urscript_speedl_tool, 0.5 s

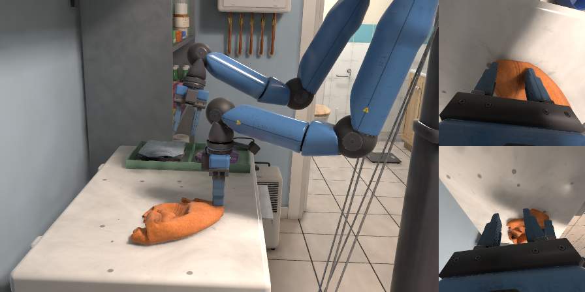R -95 331 1266, -18 94 -30, 98 20 5, 43. L 9 457 1071, 0 100 0, -4 0 -100, 52. Base. Camera 502, 1 29 96, 100 -2 0

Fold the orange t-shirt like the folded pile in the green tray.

speedl(in_tool([0.000, 0.000, 0.000, 0.00, 0.00, 0.00]), a=5) # right
rq_move(139) # right
speedl(in_tool([0.000, -0.001, 0.045, 0.00, 0.01, 0.00]), a=5) # left
rq_move(114) # left
set_base([0.000, 0.000, 0.000])
